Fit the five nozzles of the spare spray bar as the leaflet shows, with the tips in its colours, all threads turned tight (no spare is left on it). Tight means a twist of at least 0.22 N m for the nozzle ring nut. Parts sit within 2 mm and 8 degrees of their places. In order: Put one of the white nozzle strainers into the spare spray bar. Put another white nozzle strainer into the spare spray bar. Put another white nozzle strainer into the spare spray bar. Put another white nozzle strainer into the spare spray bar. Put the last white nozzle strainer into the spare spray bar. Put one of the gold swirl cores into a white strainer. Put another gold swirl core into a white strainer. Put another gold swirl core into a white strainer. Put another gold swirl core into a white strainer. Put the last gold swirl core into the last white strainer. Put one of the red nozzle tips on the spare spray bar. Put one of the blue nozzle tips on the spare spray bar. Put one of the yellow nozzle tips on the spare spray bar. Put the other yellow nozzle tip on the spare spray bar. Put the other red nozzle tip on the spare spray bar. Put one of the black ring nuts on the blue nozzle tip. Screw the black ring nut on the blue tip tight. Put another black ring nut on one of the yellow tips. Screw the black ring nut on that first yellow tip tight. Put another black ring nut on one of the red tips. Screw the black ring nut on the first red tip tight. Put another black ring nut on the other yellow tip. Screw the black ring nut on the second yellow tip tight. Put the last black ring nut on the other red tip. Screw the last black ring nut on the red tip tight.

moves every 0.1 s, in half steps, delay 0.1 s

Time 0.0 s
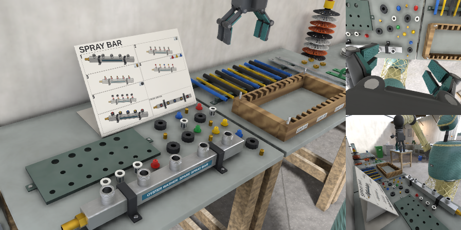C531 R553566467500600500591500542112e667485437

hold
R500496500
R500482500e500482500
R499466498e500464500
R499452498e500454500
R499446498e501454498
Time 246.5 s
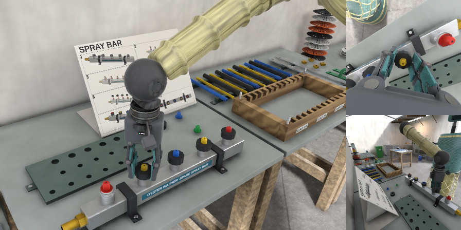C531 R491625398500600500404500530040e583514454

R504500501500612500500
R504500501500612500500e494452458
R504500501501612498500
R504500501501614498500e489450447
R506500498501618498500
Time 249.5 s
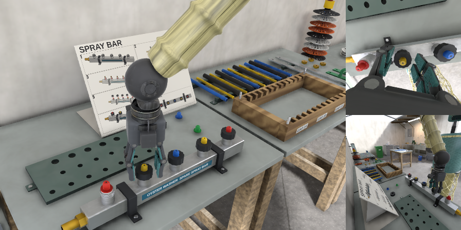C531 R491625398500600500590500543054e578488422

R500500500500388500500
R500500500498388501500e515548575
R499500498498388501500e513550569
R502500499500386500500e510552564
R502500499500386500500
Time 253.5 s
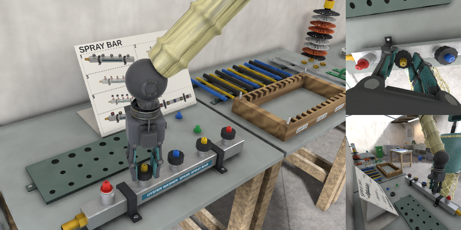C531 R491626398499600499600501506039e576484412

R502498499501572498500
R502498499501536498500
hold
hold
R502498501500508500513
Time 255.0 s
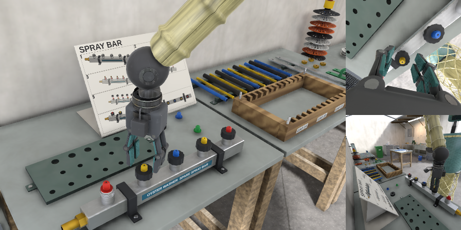C531 R492619403500600500596500472058e580480411

R509508606499452498500e531534602
R509512607500446500500e532542607
R510516609500440500500e536546604
R509516607500438500500e535548596
R509518607500436500500e537554594
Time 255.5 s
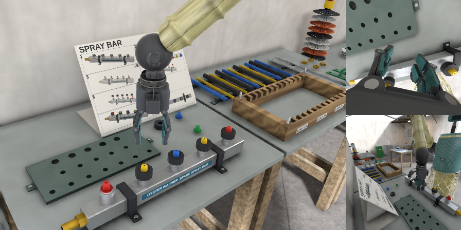C531 R494622432500600500598500521057e589491439

R509520607500436500500e537556587
R509522607501436502500e537558579
R509524606502438501500e535560573
R508526604502442499500
R510528601500446500500
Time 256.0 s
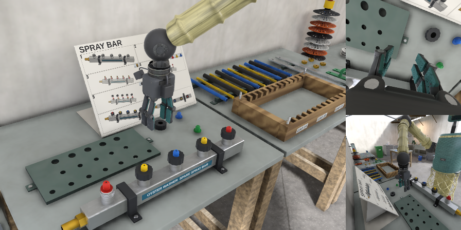C531 R497628462500600500570500572057e598508461

R508532593500454500500
R508532579501464502500e517552539
R504530553502478501500e509540526
R501524527502490501500
R498510509
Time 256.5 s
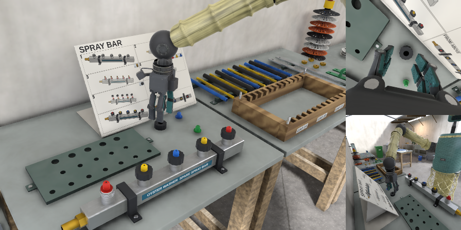C531 R499636482500600500542500591057e602520470

R500502500
hold
hold
hold
hold
hold
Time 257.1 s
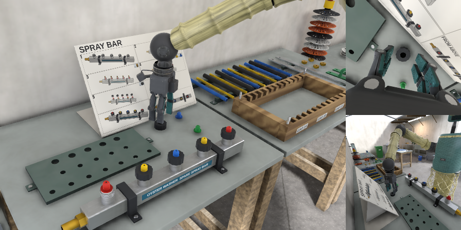C531 R499637483500600500542500591057e602520470

hold
hold
R499516498
R499532498
R499538498
R500534500
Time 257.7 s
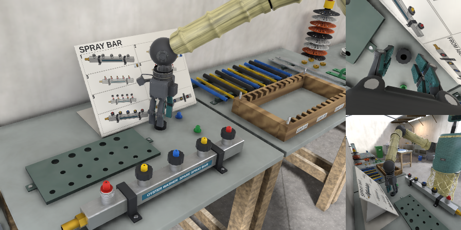C531 R498643483500600500542500591058e600522470

R500522500
R499514498500500500470
R499506498
hold
hold
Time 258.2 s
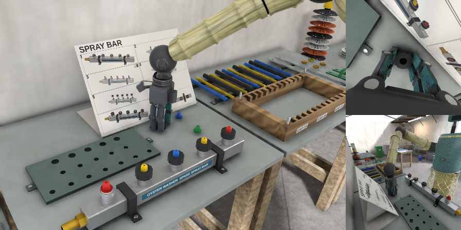C531 R498646483500600500542500591039e599524470

R499496498500498500500
R498484494500496500500
R498470484500490500500e508488500
R492458457500464500500e508484498
R487452431500436500500e507482496
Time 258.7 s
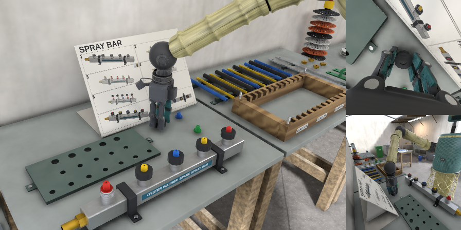C531 R498641478500600500530500596039e601522470

R483450411500414500500e502484493
R482452405499400498500e501490496
R482456405498392499500e497496497
R482460407498390501500e495500497
R484464407498390501500e493506498
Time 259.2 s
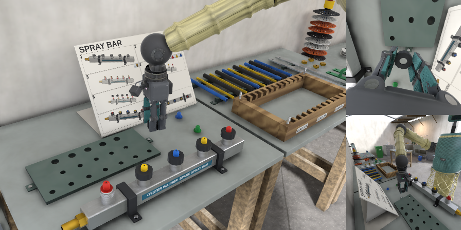C531 R493629454500600500441500581039e600519468

R483466411500390500500e487510497
R483468411498388501500e482512497
R484468413498390499500e479510493
R484472413500390500500e474512491
R483474409500390500500e472514489
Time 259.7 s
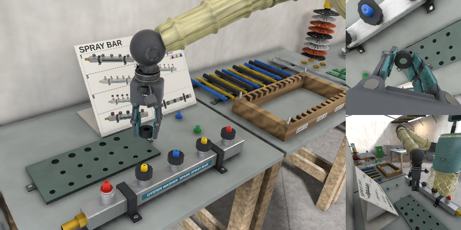C531 R489620430500600500401500489039e595521467

R482476407498390501500e467516486
R481478403498390499500e462516482
R482482399498392501500e456518477
R481484395498394501500e453518474
R482492399500408500500e450518470
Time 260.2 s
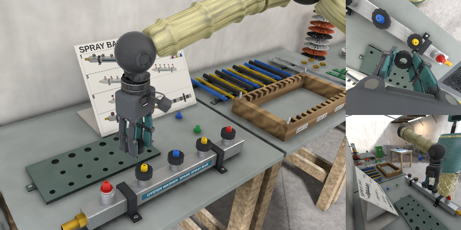C531 R484614403500600500458500409039e584525461

R483502409500424500500e452518470
R487506433498452501500e464514475
R492508458498478501500e477510484
R497504480
R499500496500498500500
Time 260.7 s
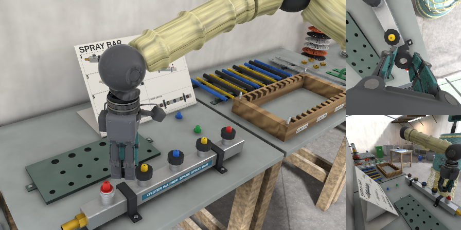C531 R481615387500600500496500400039e576528455

R500500500
hold
hold
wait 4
R483500490
R465500481
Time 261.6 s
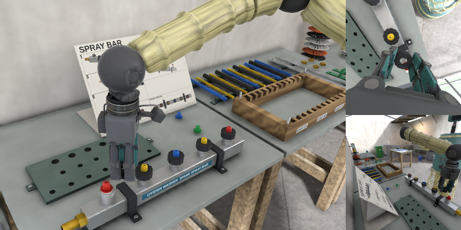C531 R479615387500600500496500400039e574528454

R458504476
R464506481e473514478
R476506488
R488508493
R495512497
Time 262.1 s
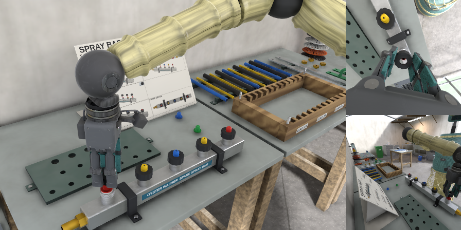C531 R471617382500600500496500400039e568531448

R498518499
R500520500
R500520500500504500500
R500520500500520500500
R500518500500536500500e498504501
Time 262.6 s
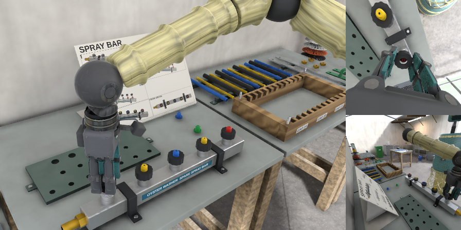C531 R471622382500600500490500401039e566533448

R502516499501540502500
R502514499501538502500
R500506500500540500500
R499502498500548500500e498490492
R500502500500570500500
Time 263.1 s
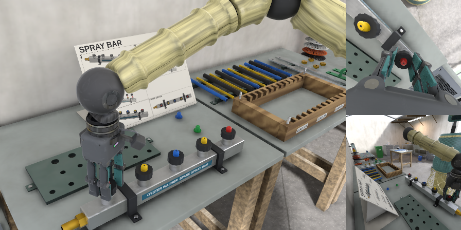C531 R471625382500600500452500412039e566531447

R500502500500592500500e500472484
R500502500500604500500
R500502500500606500500e498466478
R502502499500608500500
R502502499500608500500e498460471
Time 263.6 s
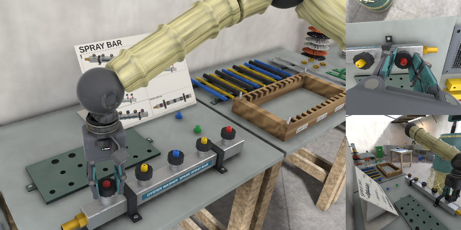C531 R471625382500600500401500488039e566521441

R502502499500608500500
R502502499500610500500e496460464
R502502499501610498500
R502502499499612498500e496456455
R503502497500614500500e497456451
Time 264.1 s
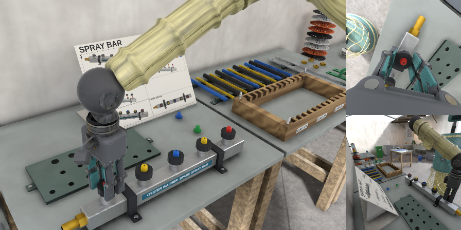C531 R471625382499600500439500579039e565510431

R503502497501616498500
R503502497499616498500e493456438
R503500497499620498500
R503500497499620498500e493458429
R503498497499620498500
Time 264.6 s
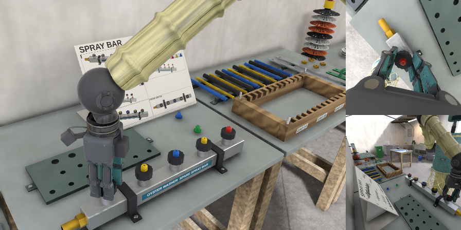C531 R471625383499600500553501585039e564497414

R503496495499618498500e495464423
R503494495499618498500
R501492496499616498500e494470419
R501492496501608498500e495480437
R501490496501594498500e500490469
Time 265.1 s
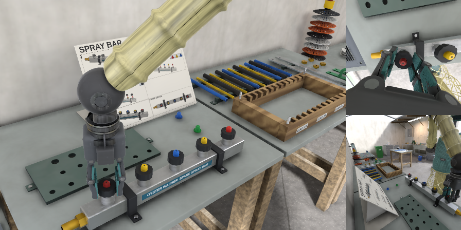C531 R471625383499600500600501504039e562490394

R501490496499588498500e502494485
R501490496499588498500e502496491
R499490496499588498500e501498498
R499490496499566498500e502498506
R499488496500530500500e502498508
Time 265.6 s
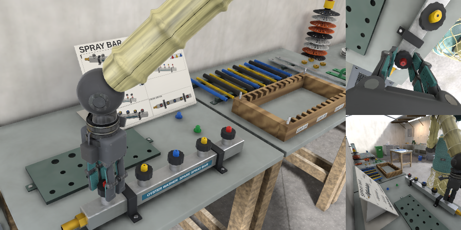C531 R471625383500600500573500431039e562489391

Re504498505
hold
R499488496500498500514
hold
hold
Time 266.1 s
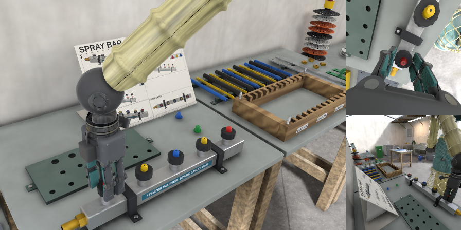C531 R471624382500600501573501431054e563489392

hold
hold
R502504501499470498500
R505506503500424500500
R504508505498394501500e506526581
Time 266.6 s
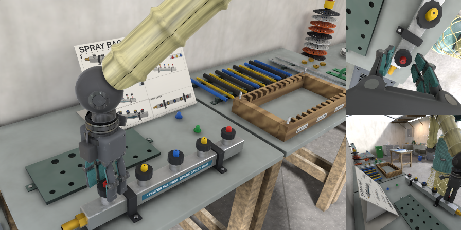C531 R471624382500600501588500452053e563490397

R501504502498384501500e506534590
R500502500500384500500
R501500498500384500500e505540577
R499500498500384500500
R499500502500384500500e505546569
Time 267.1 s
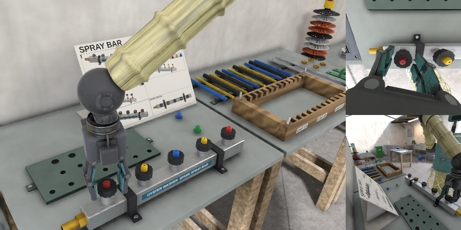C531 R472625382500600500583500556053e564500419

R500500500500384500500
R499500498498386501500e504548559
R499500498500386500500e503550555
R500500500500390500500
R500500500500390500500e502546543
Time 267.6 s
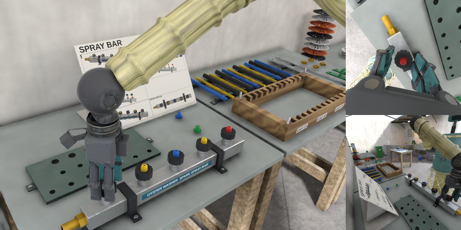C531 R471625383500600500490500599053e566513434

R501500498500390500500
R502502499500390500500e501544535
R500500500500394500500
R500500500500396500500e502542531
R499500498500394500500
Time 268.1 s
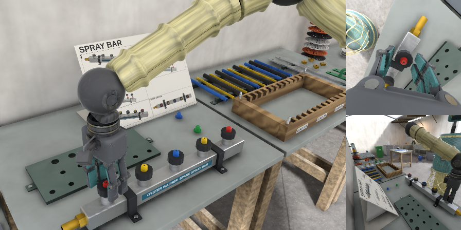C531 R471625383500600500410500543053e566524443

R499502498499394498500e500538523
R500500500500396500500
R499500498498396501500e501534518
R499498498500394500500e501536518
R500500500500394500500
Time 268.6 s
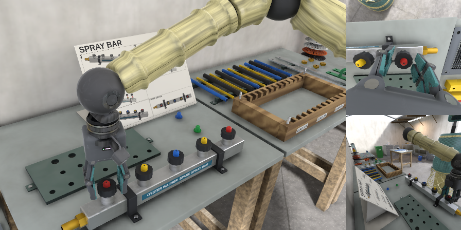C531 R471625382500600500415500448053e566534448

R500500500500396500500e502530514
R502502499500396500500
R499500498500414500474e501524510
R499500498500456500500
hold
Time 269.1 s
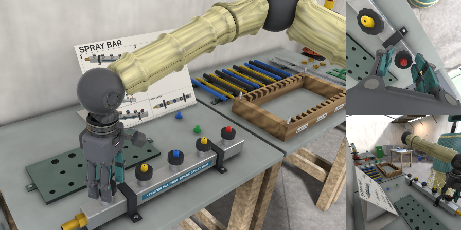C531 R471625382500600500476500403042e566540451

R500500500
hold
hold
R500500500500520500500
R500500500500560500500e500484494
R500500500500592500500
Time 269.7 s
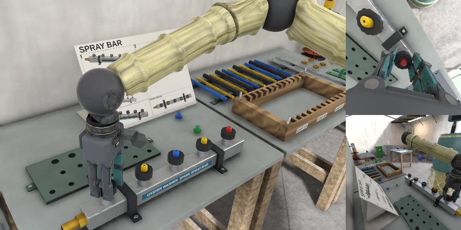C531 R471625382500600500457500410040e566538450

R500500500500602500500e501472489
R500500500500602500500e502476491
R500500500500604500500
R501500502500604500500e500468484
R502500501502606499500e500468484
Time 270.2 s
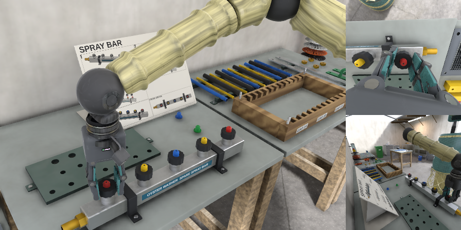C531 R471625382500600500401500484040e566530447

R502500501502608499500
R502498501500608500500e500462477
R502498501502608499500
R502498501502608499500e498460471
R504498501502608499500
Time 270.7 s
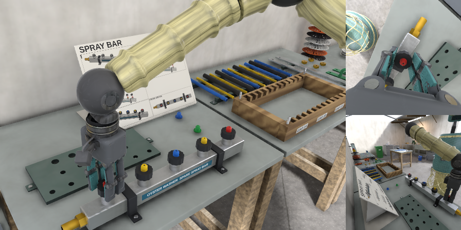C531 R471625382500600500434500575040e566520440

R504498501501610498500e499458465
R504498501499612498500
R504498501501614498500e498454457
R504498499501614498500
R504498499499614498500e496452449
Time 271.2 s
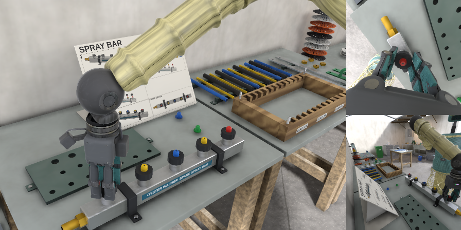C531 R471625383500600500532500595040e565509429

R504498499502616499500e497454445
R504498499501618498500
R504498499499620498500
R504498499502620499500e495454424
R504498499501620498500
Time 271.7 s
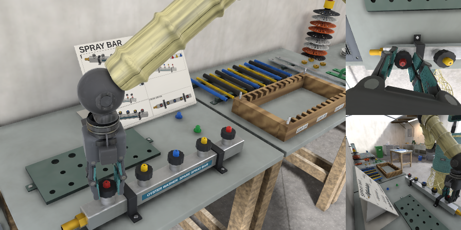C531 R471626383499600500599501513040e564497412

R504498499501618498500
R502498499501584498500e495476437
R502498499501534498500
R502498499
hold
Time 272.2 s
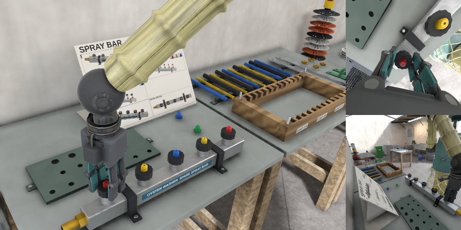C531 R471626383499600500589500455039e563491400

R502498499499500498514
hold
hold
hold
R499500498500498500500
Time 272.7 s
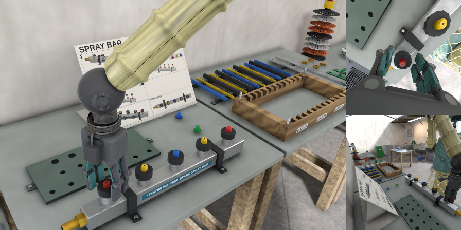C531 R472625383500600500589500455054e563492400

R499500498500466500500
R500500500500420500500e506522557
R501500502500394500500
R501500502500388500500e507536577
R499498498498386501500
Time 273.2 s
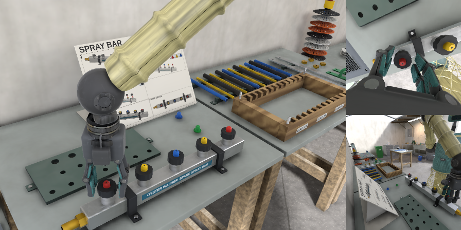C531 R472625383500600500597500524054e564498414

R499500498498386501500e505544569
R500502500500388500500
R500502500500388500500e504546559
R499500498500386500500
R501500502500386500500e504548553
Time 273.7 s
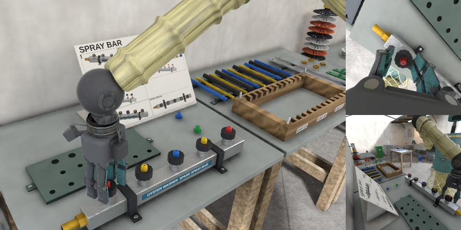C531 R471625382500600500525500597054e565509430

R500500500498388501500
R499500498498392501500e503546541
R499500498500392500500
R499500498500392500500e500542531
R500500500500392500500
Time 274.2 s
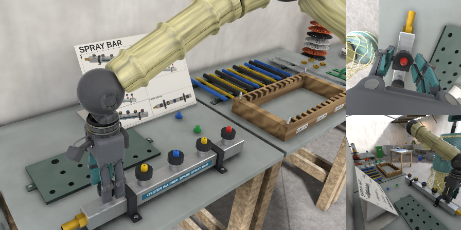C531 R471625382500600500429500571054e566521441

R501502502500392500500e502542529
R500500500500392500500
R499500498498394501500e502538522
R499500498498398501500e502536520
R502502499500396500500e501534518
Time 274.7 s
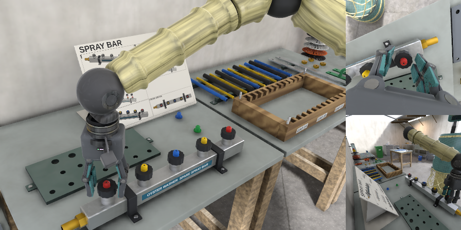C531 R471625382500600500402500479054e566532447

R500500500500396500500e500530515
R499500498500398500500e499530513
R499500498500400500474
R500500500500432500500e500520508
R500500500500472500500
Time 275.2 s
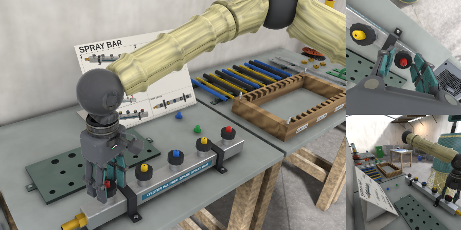C531 R471625382500600500453500412040e566539450

hold
R500500500500504500500
R500500500500536500500
R500500500500576500500e502476491
R500500500500600500500e502476491
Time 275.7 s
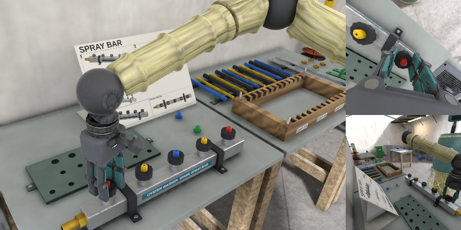C531 R471625382500600500432500426039e566537450

R500500500500604500500
R502500499500604500500e500468485
R502500499502604499500e500470485
R502500499502604499500
R502500499500604500500e500464479
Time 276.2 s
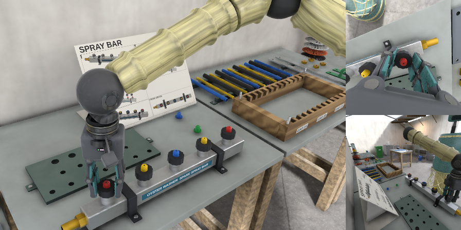C531 R471625382500600500401500515039e566528445

R502500499502608499500e500464477
R502500501502608499500
R502500501502608499500e498458471
R502500499502608499500
R502500499502610499500e498456463
